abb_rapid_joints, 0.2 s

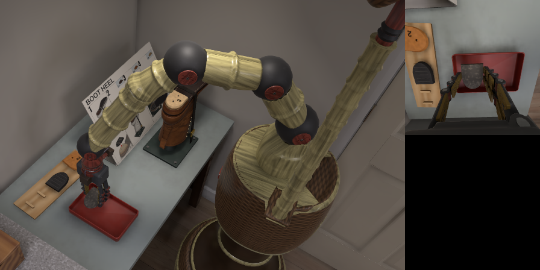R joints -29 37 33 80 0 29 -56, 557 296 71, 0 0 -100, -100 9 0, 57. Torso joints 246. Camera 101 928 1372, 14 -63 -76, -90 -39 16
MoveAbsJ [-29.2,37.1,33.3,80.1,0.2,29.2,-55.9], vmax, fine, tool0;
g_MoveTo 57.2;
Set_torso [246.3];

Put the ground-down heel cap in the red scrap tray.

MoveAbsJ [-29.5,39.0,33.7,79.0,0.2,28.0,-55.7], vmax, fine, tool0;
g_MoveTo 48.2;
